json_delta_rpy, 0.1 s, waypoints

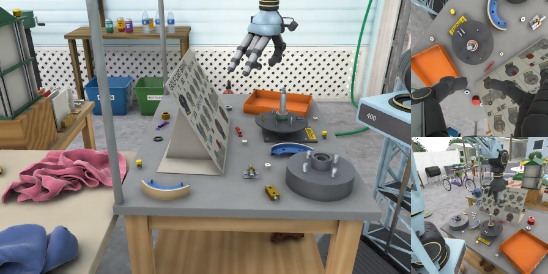R 425 -290 234, 1 0 -100, 94 33 1, 43, tips 0 -36 158, 30 124 157, 0 31 160, -30 125 157. Base. Camera 1054 708 555, -35 -83 -44, -92 39 -1

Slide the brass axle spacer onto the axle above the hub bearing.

{"arm": {"position": {"x": 52.7, "y": -55.0, "z": 30.0}, "rotation": {"roll": 0.1, "pitch": -0.2, "yaw": 2.7}, "grip": 0.26, "thumb": {"thumb_x": 0.0, "thumb_y": 3.8, "thumb_z": -0.4}, "index": {"index_x": 0.0, "index_y": -2.0, "index_z": 1.4}, "middle": {"middle_x": 0.0, "middle_y": -4.1, "middle_z": -1.6}, "ring": {"ring_x": 0.0, "ring_y": -1.3, "ring_z": 1.5}}}
